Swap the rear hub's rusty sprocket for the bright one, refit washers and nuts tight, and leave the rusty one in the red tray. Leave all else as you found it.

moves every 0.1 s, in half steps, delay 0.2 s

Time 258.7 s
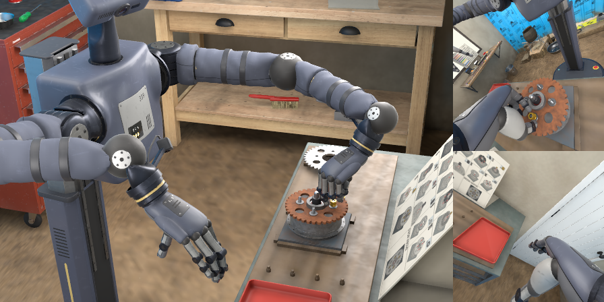C528 R478680484500600500591500458096t515488623i521606624m504606625r487607622l472604602e375632493 L555713581500600499598501522009t515470624i515436625m506457574r490460565l478461559e531660640

R502498504 L502500506503528497500
L502502506i499497501
Li499496501
hold
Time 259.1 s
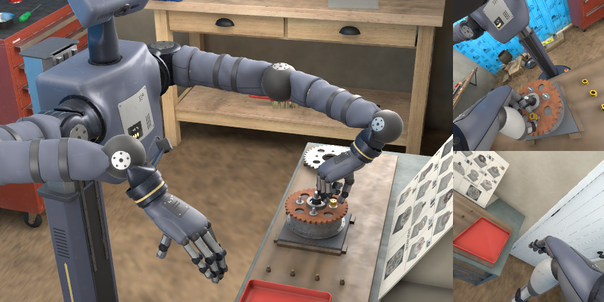C528 R478680484500600500591500458096t515488623i521606624m504606625r487607622l472604602e375632493 L555713581500600500600500492008t515470624i516439625m506457574r490460566l478461559e527660632

R498500501 Li499494501
hold
Li499493501
Lt500495500i500500501
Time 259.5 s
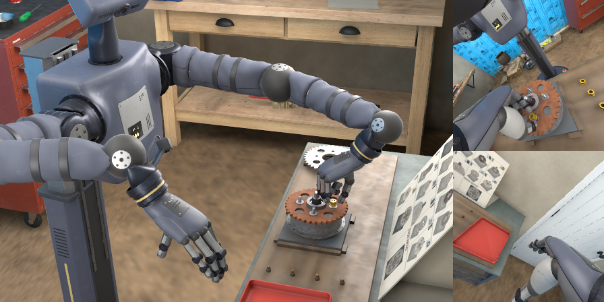C528 R478680484500600500591500458096t515488623i521606624m504606625r487607622l472604602e375632493 L555713581500600500600500492008t515470624i515439624m506457574r490460566l478461559e527660632

L501506502i500501501
L501508502i500502501
Lt499500500i500503501
L503506503502488499500t500495498i500501499
L503506503502464499500t501489497i501506498m500500497r500500498l501499498
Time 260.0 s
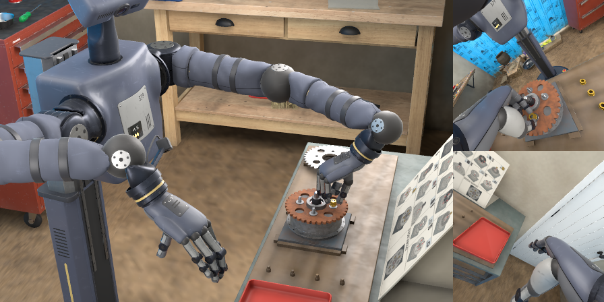C528 R478680484500600500591500458096t515488623i521606624m504606625r487607622l472604602e375632493 L555713581500600500600500492003t515467625i516442625m506457574r490460566l478461559e527660631

L503506503501438497500t502484495i502510496r500500497e534496581
L503504503499414498500t502486496m500500497l501499497
L503504503499398498500t502486496i502512496m500500497r500500497
L501504502499390498500m500500497r500500497l500500498e522492634
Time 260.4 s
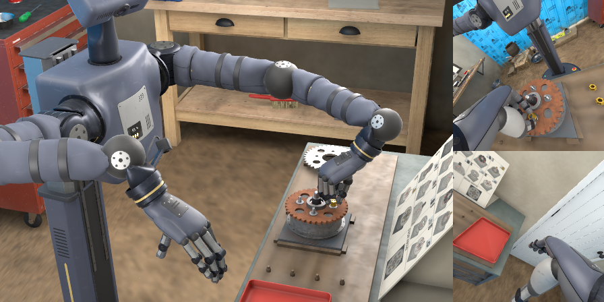C528 R478680484500600500591500458096t515488623i521606624m504606625r487607622l472604602e375632493 L555713581501600501597499524001t515465624i516442625m506456572r490460564l479460557e533660647

L501504502497390499500t503488496i502513495m500500497l500500498
L501504502497390499500m500500497r500500497l500500498e500470608
L501504502497396499500e494450583
L501504502497412499500i501512496m500500497r500499497l500499498
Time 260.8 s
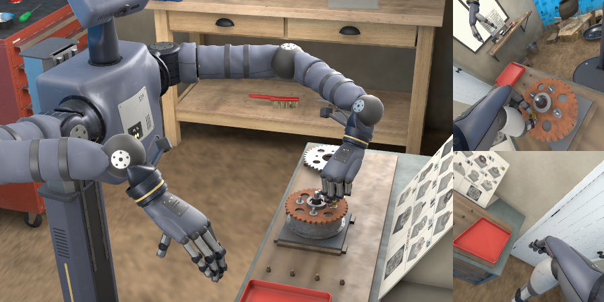C528 R478679484500600500591500458096t515488623i521606624m504606625r487607622l472604602e375632493 L555713581501600501551498586000t515464624i516442625m506456568r490460561l479460555e535656672

R502500499 L501504502497426499500e490440528
L501504502497432499500i502512496m500500497r500499498l500499498
R502500499 L501504502498434501500
L499502503498442501500
